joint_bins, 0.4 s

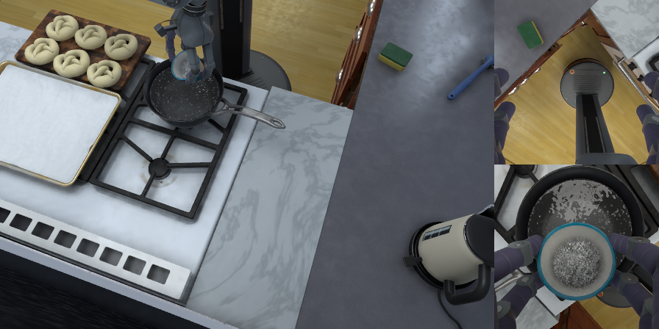R joints 118 92 -110 127 -97 103 29, 422 -369 197, 2 -21 -98, -100 -9 0, 70, tips 22 -45 175, 22 44 175, -22 40 175, -22 -39 175. L joints 143 44 -119 97 -53 98 -44, 506 128 439, 0 0 -100, 0 -100 0, 151, tips 22 88 176, 22 -88 176, -22 -88 176, -22 88 176. Torso joints 717. Camera 1060 -547 985, -35 21 -91, 47 88 2

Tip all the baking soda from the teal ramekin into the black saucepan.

128 133 129 131 126 128 126 93 128 128 128 128 128 128 128 128 128 128 128 128 128 128 128 128 128 128 128 255 128 128 128 128 128 128 128 128 128 128 128 128 128
